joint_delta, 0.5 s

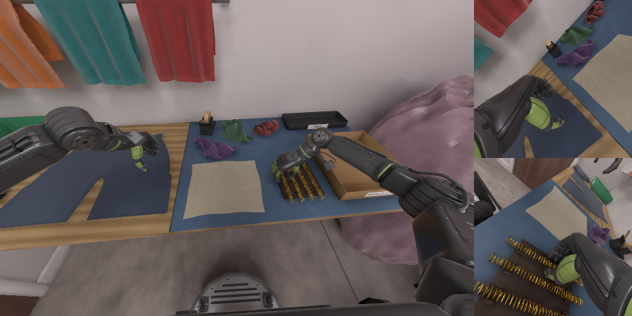R joints 62 47 -71 77 108 -71 -74, 492 -219 803, -1 0 -100, -6 100 0, 21, tips 15 28 124, 21 64 125, 4 63 125, -12 63 122, -28 65 109. L joints 77 68 -68 121 66 -74 43, 467 259 969, -1 0 -100, -98 18 1, 52, tips 15 -13 124, 21 -80 125, 4 -80 125, -12 -81 122, -27 -83 109. Torso joints 375. Base. Head -3 46. Camera 103 -4 1345, 69 -4 -72, -5 -100 0

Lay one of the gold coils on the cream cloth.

R500500500499500500500490t500502500i500490500m500493500r500492500l500490500 L500500500500500500500501t500500500i500499500m500500500r500500500l500500500 B500500500
